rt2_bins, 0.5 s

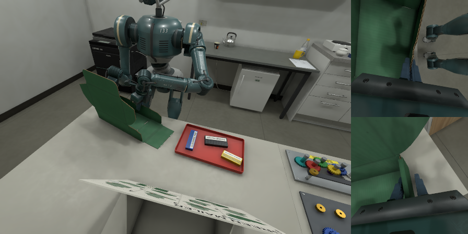R 461 -171 836, 54 -16 -82, -31 -95 -2, 28. L 403 12 848, -11 -26 -96, -95 30 2, 3. Base. Camera 1065 364 1387, -76 -16 -63, -25 97 6

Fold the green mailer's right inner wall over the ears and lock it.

0 127 128 127 128 128 128 252 128 128 128 128 128 128 255 128 128 128
